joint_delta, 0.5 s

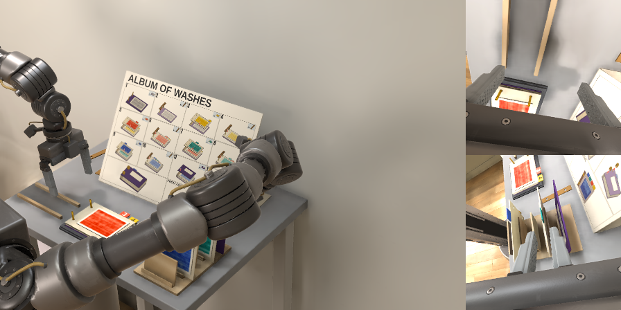R joints 124 37 -133 84 -32 69 -109, 549 -215 154, -28 67 -69, 96 15 -24, 20. L joints 123 36 -112 127 -64 19 102, 436 200 67, 2 -14 -99, 98 17 0, 107. Torso joints 529. Camera -325 -1206 1136, 57 61 -54, 72 -69 -2

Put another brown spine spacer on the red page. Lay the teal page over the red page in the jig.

R499500500500500500499500 L449597461279553551236500 T501
